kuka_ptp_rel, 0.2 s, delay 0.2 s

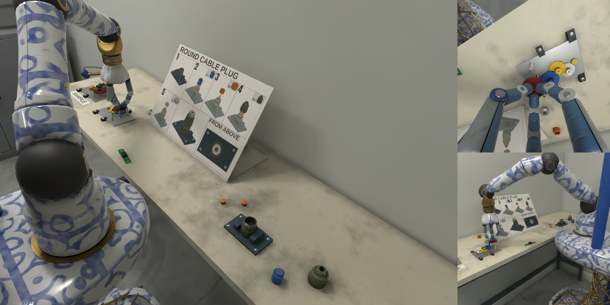R joints -68 47 -25 76 20 62 6, 394 443 69, 0 -2 -100, 83 56 -1, 8, tips 0 -11 146, 11 6 147, -10 6 147. Torso joints 481. Base. Camera -25 -487 612, 59 54 -60, 72 -69 9

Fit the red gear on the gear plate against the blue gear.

PTP_REL {A1 0.10, A2 0.17, A3 0.04, A4 -0.24, A5 0.01, A6 0.07, A7 -0.01}
GRIP(0.0)
